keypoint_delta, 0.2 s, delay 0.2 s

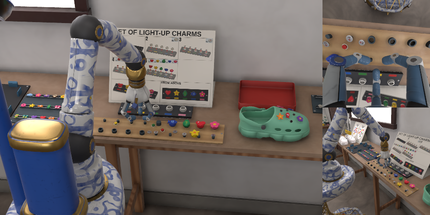R -134 1195 1625, -1 100 0, -82 0 57, 30, tips 0 -23 132, 20 12 132, -20 11 132. Base. Camera 1236, -3 58 82, 100 4 0

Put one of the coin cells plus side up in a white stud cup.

R488501494501500495499500506t500500500i500500500m500500500
